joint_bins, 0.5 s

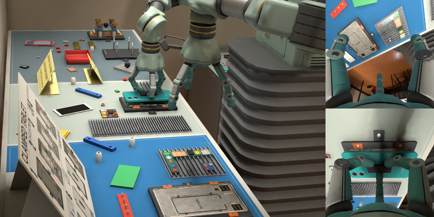R joints 81 48 -96 118 -132 98 72, 421 -215 37, 0 0 -100, -87 49 0, 28, tips 0 -22 132, 18 10 132, -20 11 132. L joints 113 55 -102 121 -110 109 -61, 409 262 221, 0 0 -100, 0 -100 0, 142, tips 0 82 147, 71 -41 147, -71 -41 147. Torso joints 365. Base. Camera 786 1410 696, -23 -89 -39, -97 22 6

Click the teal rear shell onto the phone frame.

126 127 128 127 127 127 129 24 128 128 128 128 128 128 128 128 128 128 128 128 128 128 128 128 255 128 128 128 128 128 128 128 128 128 128 128 128 128
